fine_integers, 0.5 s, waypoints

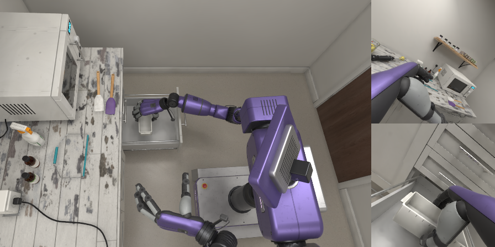R 730 -664 366, 25 1 -97, 97 3 25, 99, tips 26 10 218, 37 136 219, 7 136 220, -22 138 213, -48 143 191. L 631 -10 1186, 21 -92 -32, -98 -21 -5, 168, tips 26 18 216, 37 -182 218, 7 -183 219, -22 -184 213, -49 -181 180. Camera 669 167 2274, -13 -38 -92, -99 8 11
73018,-66426,36570,20581,21194,2762,9948,2628,997,21781,3675,13567,21948,712,13565,21953,-2192,13783,21260,-4821,14313,19107,63108,-990,118583,16142,-13521,12017,16800,2622,1847,21620,3686,-18233,21832,698,-18292,21926,-2190,-18392,21276,-4908,-18076,18001

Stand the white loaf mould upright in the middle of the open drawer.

73447,-66502,26792,20546,21014,2699,8514,2595,3502,21680,3648,12427,21818,674,12737,21817,-2190,13594,21205,-4827,14340,19113,63112,-1069,118647,16115,-13531,12019,16800,2622,1847,21620,3686,-18233,21832,698,-18292,21926,-2190,-18392,21276,-4908,-18076,18001
